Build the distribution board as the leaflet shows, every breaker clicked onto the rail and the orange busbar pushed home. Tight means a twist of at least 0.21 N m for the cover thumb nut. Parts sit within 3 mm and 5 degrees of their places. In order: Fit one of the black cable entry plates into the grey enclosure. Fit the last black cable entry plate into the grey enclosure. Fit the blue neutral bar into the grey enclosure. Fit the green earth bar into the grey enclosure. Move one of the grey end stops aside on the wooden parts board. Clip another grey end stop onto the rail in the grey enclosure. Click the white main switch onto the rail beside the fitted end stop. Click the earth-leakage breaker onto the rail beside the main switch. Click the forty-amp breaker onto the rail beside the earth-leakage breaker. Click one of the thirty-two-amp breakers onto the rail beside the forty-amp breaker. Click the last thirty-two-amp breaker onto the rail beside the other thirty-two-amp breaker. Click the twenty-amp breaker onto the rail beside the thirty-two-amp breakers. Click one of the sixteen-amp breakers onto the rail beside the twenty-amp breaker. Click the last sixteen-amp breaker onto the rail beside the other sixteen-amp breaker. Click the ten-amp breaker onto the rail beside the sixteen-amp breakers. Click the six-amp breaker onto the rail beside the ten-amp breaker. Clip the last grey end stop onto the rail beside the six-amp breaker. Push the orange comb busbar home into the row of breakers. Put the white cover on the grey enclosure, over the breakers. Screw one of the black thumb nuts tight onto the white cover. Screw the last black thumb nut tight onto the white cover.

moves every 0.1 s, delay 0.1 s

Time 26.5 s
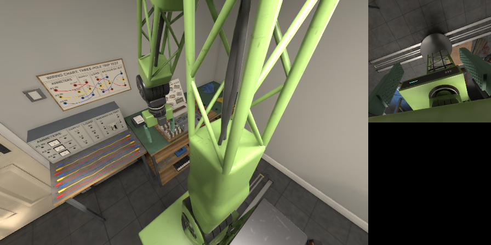C543 R469617356500600500584500554104e508464294 E461543

hold
B500498500
B500494499
B500487498
B500480498
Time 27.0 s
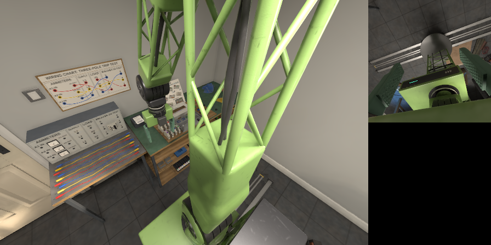C543 R469617356500600500584500554104e508464294 E461543

B500474497
B500468496
B500463496
B500457495
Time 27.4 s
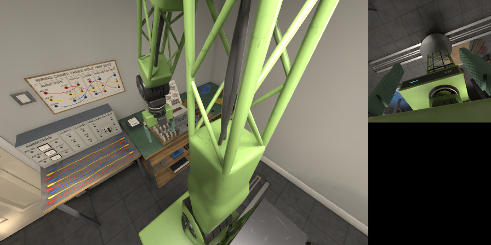C543 R469617356500600500584500554104e509464294 E461543

B501452494
B501448494
B501444494
B502441493
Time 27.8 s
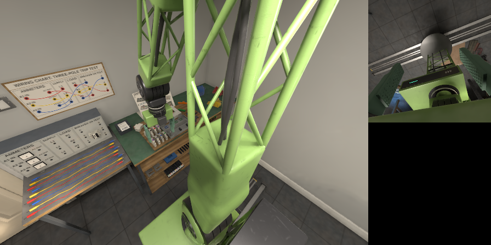C543 R469617356500600500584500554104e506464292 E461543

B502438492
B502435492
B502433492
B503432492
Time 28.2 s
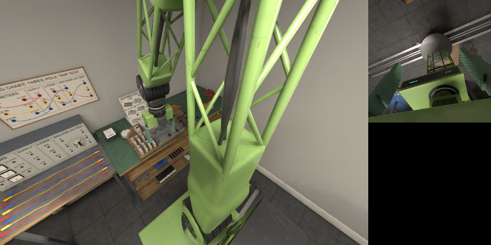C543 R469617356500600500584500554104e506464292 E461543

B504431492
B504431492
B505432492
B505433492
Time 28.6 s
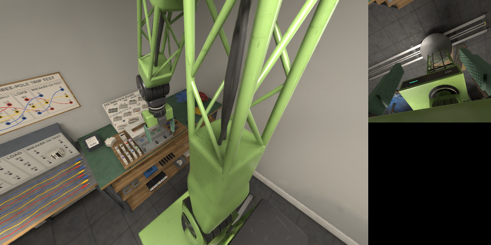C543 R469617356500600500584500554104e508464294 E461543

B505435493
B505438493
B505441493
B505444493
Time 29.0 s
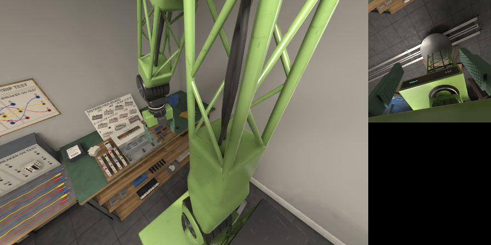C543 R469617356500600500584500554104e506464292 E461543

B505448494
B505452494
B505457495
B505463496
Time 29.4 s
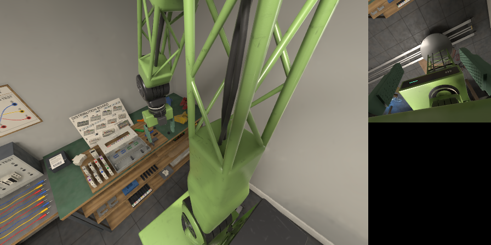C543 R469617356500600500584500554104e507464292 E461543

B504469496
B503474497
B502480498
B501487498
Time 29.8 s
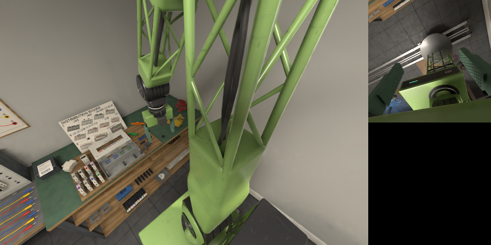C543 R469617356500600500584500554104e507464293 E461543

B501493499
hold
hold
hold
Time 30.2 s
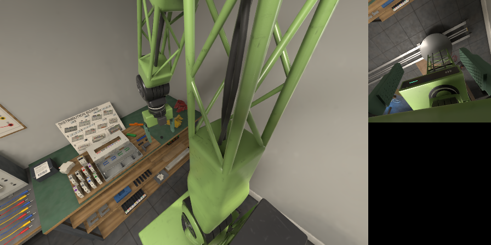C543 R469617356500600500584500554104e509464294 E461543

hold
hold
hold
hold
R500501500
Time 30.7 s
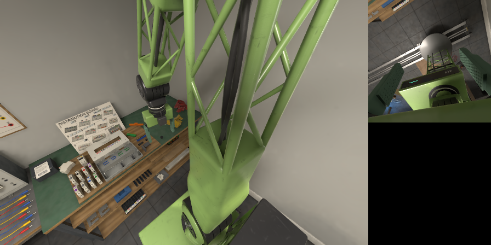C543 R469617356500600500584500554104e509464294 E461543

R500504500e500504500
R500508500e500509499
R500513500e501514499
R500516500e500517499
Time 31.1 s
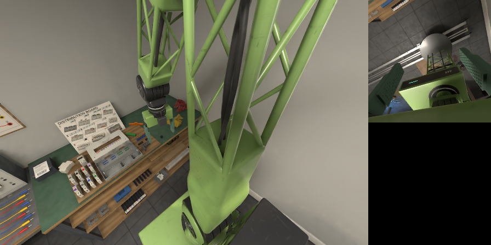C543 R469617356500600500584500554104e508464294 E461543

R500520500e499519501
R500524500e497520504
R500525500e497521505
R500522501e499521501
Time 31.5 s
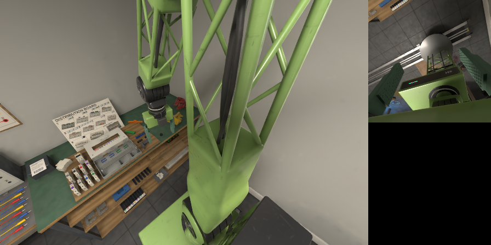C543 R469619356500600500584500554104e508463295 E461543

R500521500e500521500
R500521500e500521500
R500521500e500521500
R500521500e500521500
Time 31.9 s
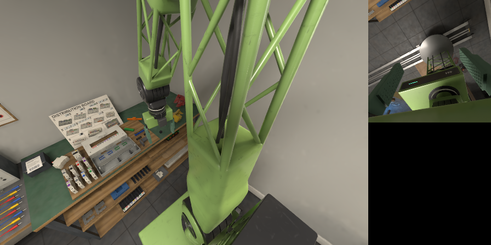C543 R469619356500600500584500554104e507463296 E461543

R500520500e501521499
R500520500e501521499
R500520500e501521499
R500521500e500521500
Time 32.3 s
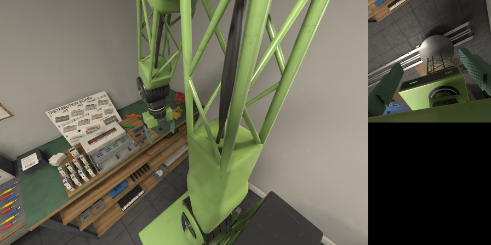C543 R469619356500600500584500554104e507463296 E461543

R500520500e500521499
R500521500e500521500
R500522500e499521501
R500521500e500521500
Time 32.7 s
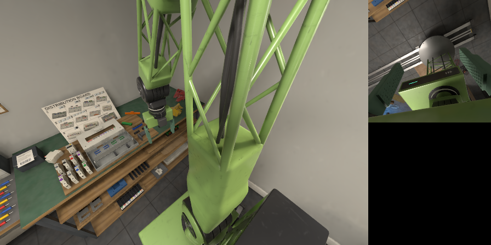C543 R469619356500600500584500554104e507463296 E461543

R500520500e500521499
R500521500e500521500
R500521500e500521500
R500520500e500520499
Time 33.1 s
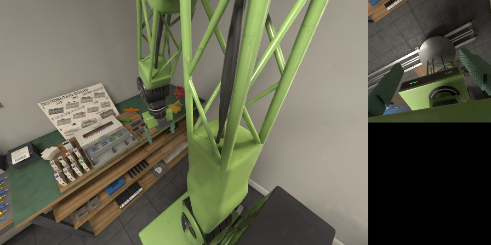C543 R469619356500600500584500554104e507463296 E461543

R500520500e500520500
R500520500e500520500
R500519500e501520499
R500519500e501520499
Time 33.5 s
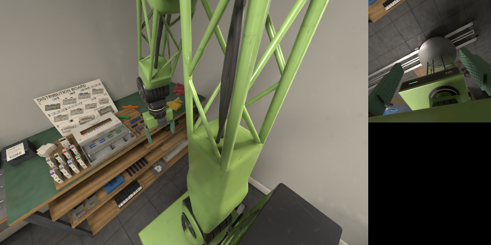C543 R469619356500600500584500554104e507465296 E461543

R500520500e500520499
R500520500e501520499
R500517500e502521496
R500513500e504518494
